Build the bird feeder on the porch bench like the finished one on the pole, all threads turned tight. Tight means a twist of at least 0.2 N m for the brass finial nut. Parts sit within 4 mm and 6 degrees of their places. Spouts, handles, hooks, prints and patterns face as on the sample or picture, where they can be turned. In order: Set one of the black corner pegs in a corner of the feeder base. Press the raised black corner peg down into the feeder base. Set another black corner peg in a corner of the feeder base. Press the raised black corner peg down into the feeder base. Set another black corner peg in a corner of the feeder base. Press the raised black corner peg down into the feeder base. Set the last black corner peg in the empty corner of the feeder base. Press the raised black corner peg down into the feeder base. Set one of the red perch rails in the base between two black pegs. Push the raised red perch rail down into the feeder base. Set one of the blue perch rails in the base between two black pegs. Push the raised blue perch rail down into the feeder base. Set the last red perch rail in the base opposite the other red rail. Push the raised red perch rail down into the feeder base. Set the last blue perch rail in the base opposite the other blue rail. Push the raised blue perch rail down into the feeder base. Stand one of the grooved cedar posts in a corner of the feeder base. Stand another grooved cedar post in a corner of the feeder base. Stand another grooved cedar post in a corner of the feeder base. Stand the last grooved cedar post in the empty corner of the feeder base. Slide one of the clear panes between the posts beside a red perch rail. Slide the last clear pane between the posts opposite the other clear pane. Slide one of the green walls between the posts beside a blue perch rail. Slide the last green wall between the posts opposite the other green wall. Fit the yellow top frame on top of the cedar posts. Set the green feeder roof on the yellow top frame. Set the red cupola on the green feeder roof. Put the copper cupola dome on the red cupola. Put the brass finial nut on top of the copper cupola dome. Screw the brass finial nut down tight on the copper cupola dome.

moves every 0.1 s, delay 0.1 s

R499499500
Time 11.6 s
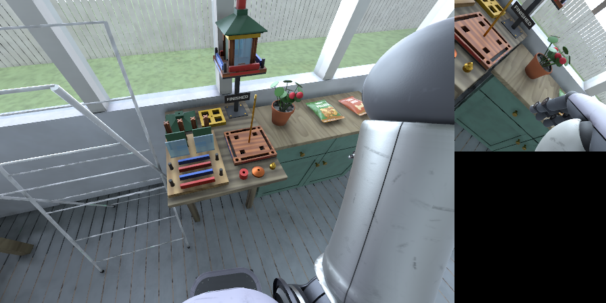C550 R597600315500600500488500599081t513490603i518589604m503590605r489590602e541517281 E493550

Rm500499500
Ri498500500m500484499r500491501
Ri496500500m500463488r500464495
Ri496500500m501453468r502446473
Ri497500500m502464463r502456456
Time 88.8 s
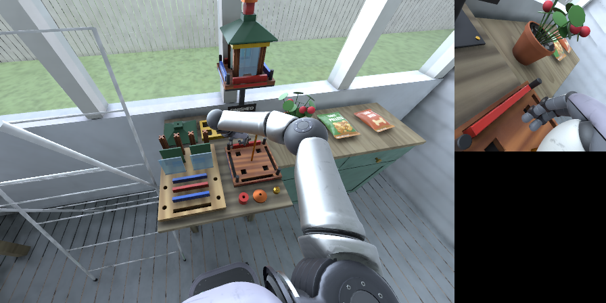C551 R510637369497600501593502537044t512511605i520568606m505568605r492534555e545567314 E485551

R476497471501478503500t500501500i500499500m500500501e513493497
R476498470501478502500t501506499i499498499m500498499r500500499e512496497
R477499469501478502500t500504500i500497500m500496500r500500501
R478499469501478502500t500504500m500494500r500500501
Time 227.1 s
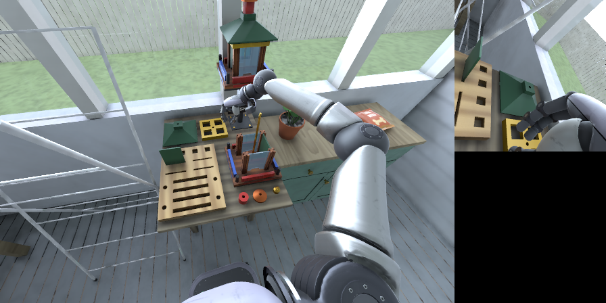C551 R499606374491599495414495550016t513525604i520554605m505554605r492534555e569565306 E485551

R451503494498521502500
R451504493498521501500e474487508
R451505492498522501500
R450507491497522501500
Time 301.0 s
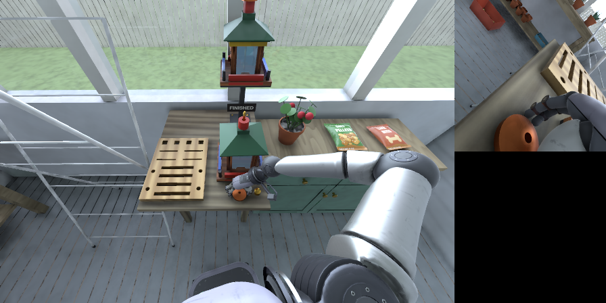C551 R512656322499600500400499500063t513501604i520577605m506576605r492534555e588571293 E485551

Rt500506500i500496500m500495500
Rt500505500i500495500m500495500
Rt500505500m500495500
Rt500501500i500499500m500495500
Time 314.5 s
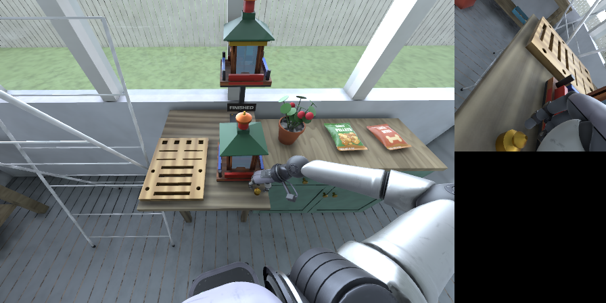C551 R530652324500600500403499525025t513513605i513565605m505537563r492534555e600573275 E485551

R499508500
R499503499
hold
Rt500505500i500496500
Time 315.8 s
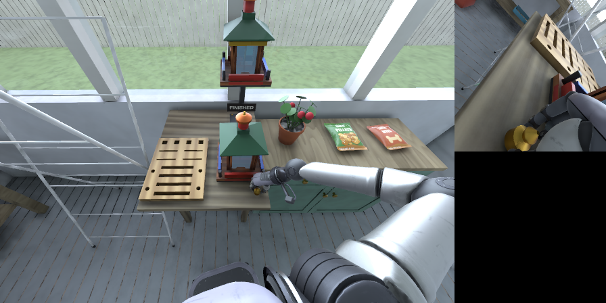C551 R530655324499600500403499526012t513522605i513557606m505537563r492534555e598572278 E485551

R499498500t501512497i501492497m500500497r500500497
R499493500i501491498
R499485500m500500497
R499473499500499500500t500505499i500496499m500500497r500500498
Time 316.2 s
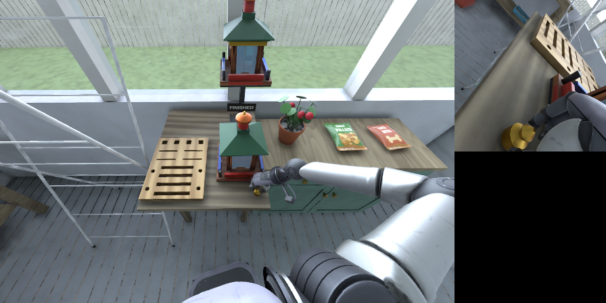C551 R530655324500600500403499525005t513527603i513552604m505537560r492534553e599572277 E485551

R499461500500497500500r500500498
R498449501500494500500t499495502i499504502m500500504r500500503
R497444502500492499500t499497502i499502502
R497459502500493499500t500499502
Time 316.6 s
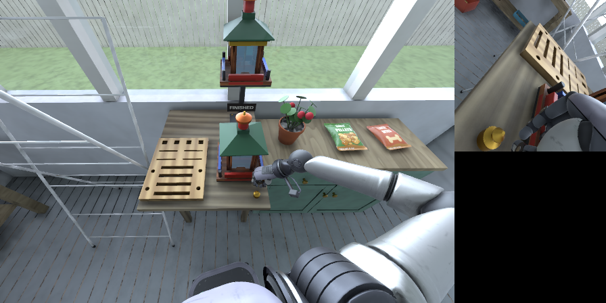C551 R530642325499600500403499522000t513531602i514549604m505537558r492534552e601574271 E485551

R497479501t500502501i500497501
Rt500504500i500496500
R499499500t500505500i501495500
Ri501494499
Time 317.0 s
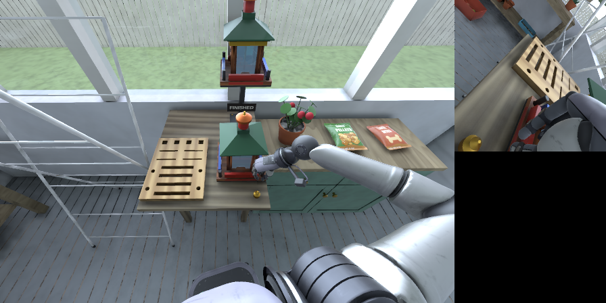C551 R529632325500600500401500516000t513530604i513548606m505537562r492534555e602574270 E485551

R499499499t500493500i499504500
R498496498t500483500i499517500
R498496495500501500500t500481500i499521500
R498503491500503500500
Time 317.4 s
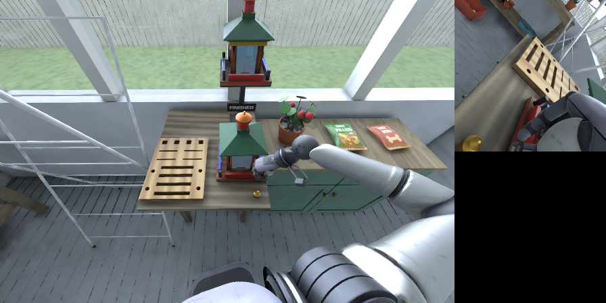C551 R529632325500600500401500516004t513527604i513550605m505537562r492534555e602574270 E485551

R499512487500505500500
R499521488500506500500i500502500
R499523492500506500500
R499520496
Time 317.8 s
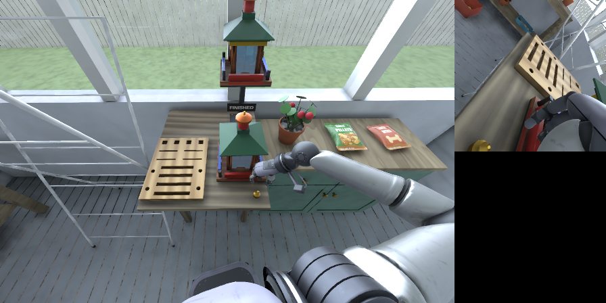C551 R529635321500600500402500521025t512514604i513566605m505537562r492534555e603578267 E485551

R499515499
R499507500500501500500
hold
hold
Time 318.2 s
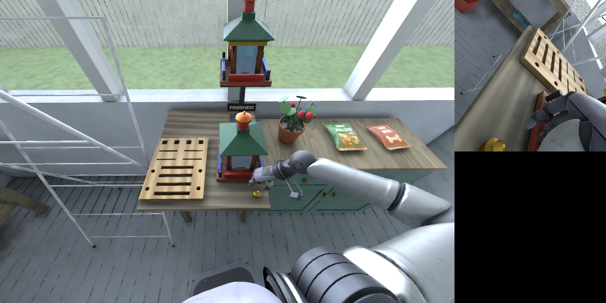C551 R529641321500600500403500525025t512513604i513566605m505537562r492534555e603578267 E485551

hold
hold
R499505500
R499511500
R499518500
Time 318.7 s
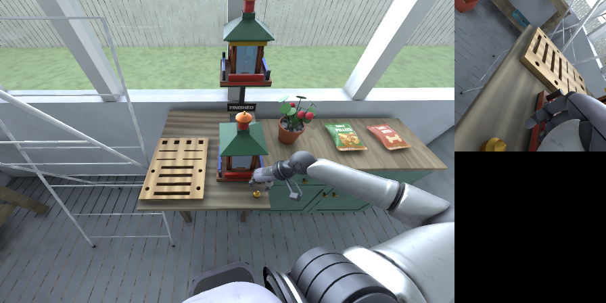C551 R529642321500600500403500525025t512513604i513566605m505537562r492534555e603578267 E485551

R500521500
R500523500
R500524499
R499520500
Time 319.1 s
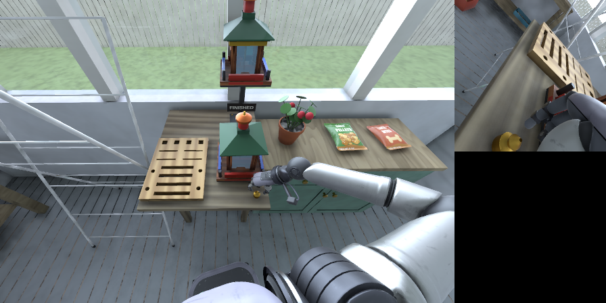C551 R529649321500600500403500525025t512513604i513566605m505537562r492534555e602575271 E485551

R499515499
R499508500
hold
hold
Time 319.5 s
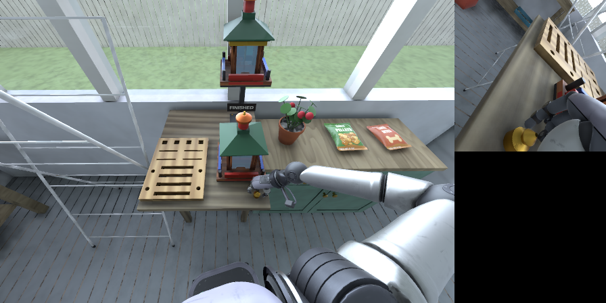C551 R529655321500600500403500525025t512513604i513566605m505537562r492534555e600573275 E485551

Rt500505500i500496500
Rt500506500i500495500
Ri500495500
Rt500504500i500495500
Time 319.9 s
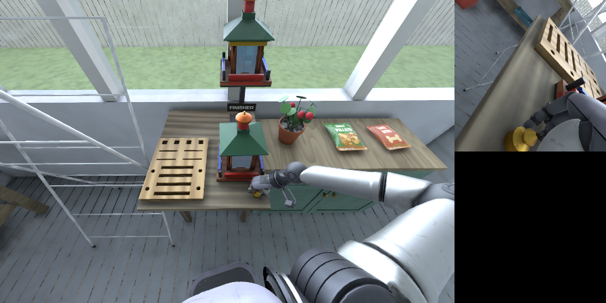C551 R529655321500600500403500525019t513517604i513562605m505537562r492534555e600573275 E485551

Rt500504500i500495500
Rt500504500i500495500
Rt500504500i500495500
Rt500501500i500499500
Rt500504499i500495499m500500499
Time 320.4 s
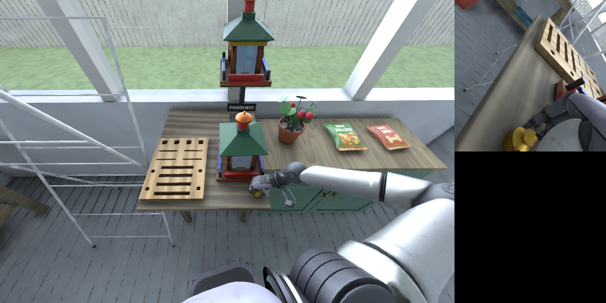C551 R529655321500600500403500525013t513521605i513557606m505537562r492534555e600573275 E485551

Rt501509498i501490497m500500497r500500498
Rt501511497i502488496
R499494500i502489497m500500497r500500497
R499486500i501491498m500500497
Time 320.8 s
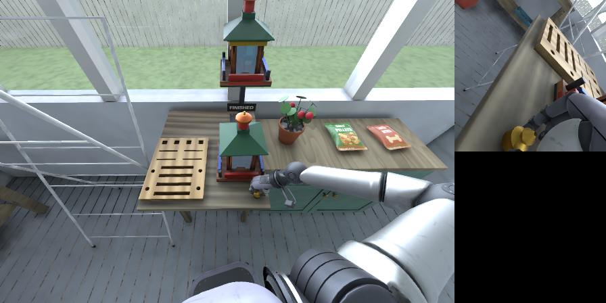C551 R529655321500600500403500525010t513523604i513554605m505537560r492534554e600573275 E485551

R498472500t500504499i500497500r500500498
R498460501t500499501m500500497r500500498
R497449504t500500501i500500501r500500498
R496453505t499499502i499500502m500500505r500500504
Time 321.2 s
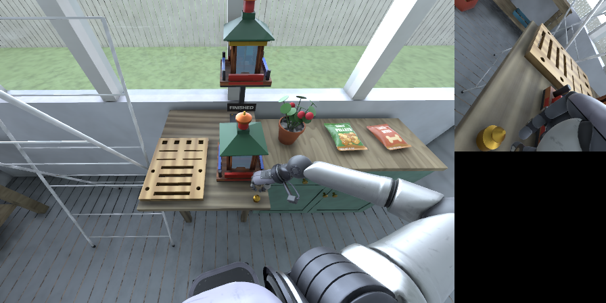C551 R529644321500600500403500525001t513529603i514549604m506537556r492534551e602576270 E485551

R497470504t500501501i500499501
R498488502t499502501i500497501
Rt500504500i501495500
Rt500504500i501494499
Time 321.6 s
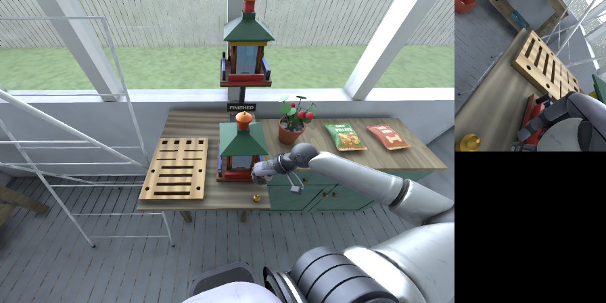C551 R528634322500600500403500525000t513530604i513547606m506537562r492534555e603578267 E485551

Ri501496499m500500501
Rt499495502i500507502m499500506
Rt499481503i500522503m499506523
Rt500469501i502538500m499528538
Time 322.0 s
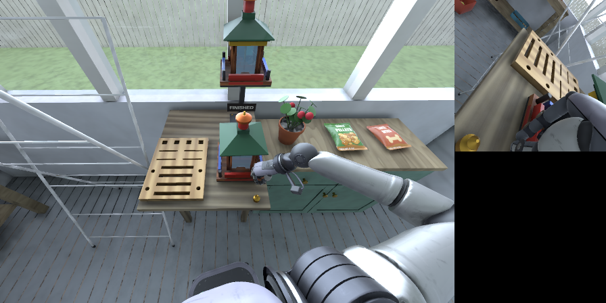C551 R528634322500600500403500525000t512530605i514548607m505537566r492534555e603578267 E485551

Rt501468499i504535498m501547536
Rt501473496i504524497m501542520
Ri503510498
Ri503508498m500513500
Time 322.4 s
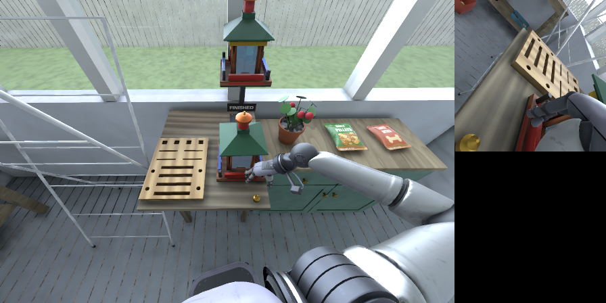C551 R528634322500600500403500525074t513495605i518583606m505580606r492534555e603578267 E485551

hold
Rm500505500
hold
R499499499t500510501i500494500m500495499
R499497496t500516501i500488501m500488500
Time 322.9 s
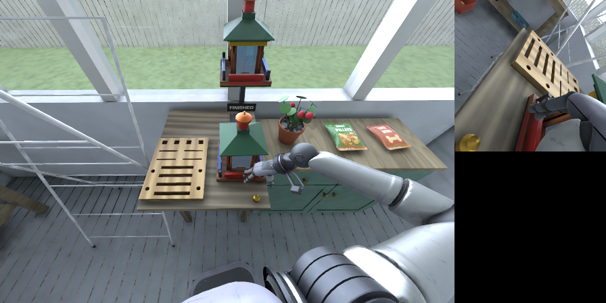C551 R528634322500600500403500525081t513490603i520588605m505589606r492534555e603578267 E485551

R500499493i500488500m500488500
R500508487t500511500i500489500m500488500
R501518485i500489500m500488500
R500521486t500507500i500495500m500489500
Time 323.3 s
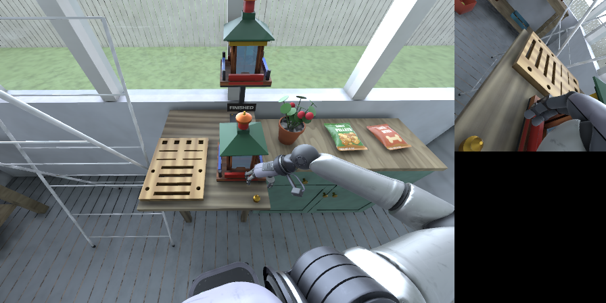C551 R528635320500600500403500525057t513506605i520574605m505576605r492534555e603580265 E485551

R499517491i500496500m500495500
R499510495t500502500i500499500m500500499
R499504498t500505500i500496500m500498500r500500499
Rt500499500i500500499m500499500r500500501
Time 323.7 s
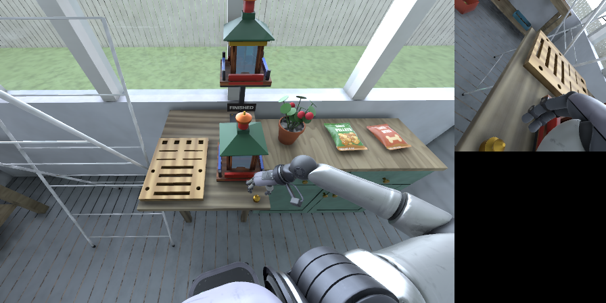C551 R529641316500600500403500525043t513512605i520568606m505567605r492534555e604582263 E485551

Rt500504500i500498500m500497500r500500499
Rt500499500m500499500r500500501
R499501500t500501500i500499500
R499505500i500499500m500499500
R499511500
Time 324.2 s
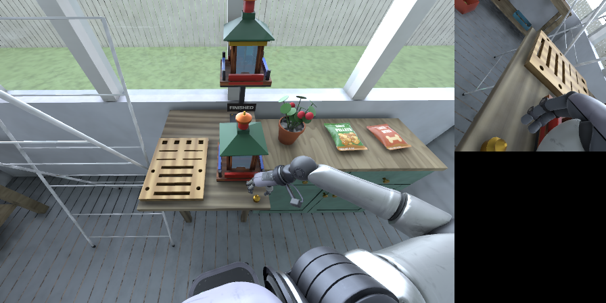C551 R529641316500600500403500525039t513514605i520565605m505565605r492534556e604582263 E485551

R499518500
R499522500
R499524500
R500523500
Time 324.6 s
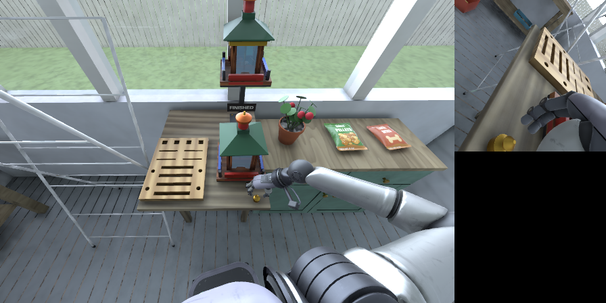C551 R528647316500600500403500525038t513514605i520565605m505565605r492534556e603580265 E485551

R500519500
R499514500
R499507500
R499503500
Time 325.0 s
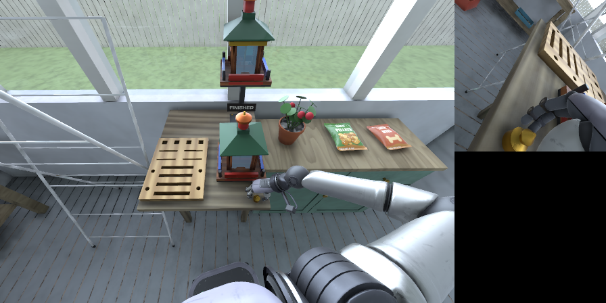C551 R529654316500600500403500525038t513514605i520565605m505565605r492534556e601575271 E485551

hold
hold
hold
Rt500505500i500495500m500495500
R498499499
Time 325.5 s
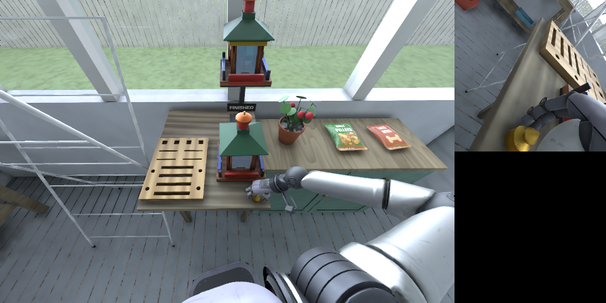C551 R529655317500600500403500525038t513514605i520565605m505564605r492534556e601575272 E485551

R498499499499499500500i500495500m500495500
Rt499505500i500495500m500495500
Ri500495500m500495500
Rt500505500i500495500m500495500
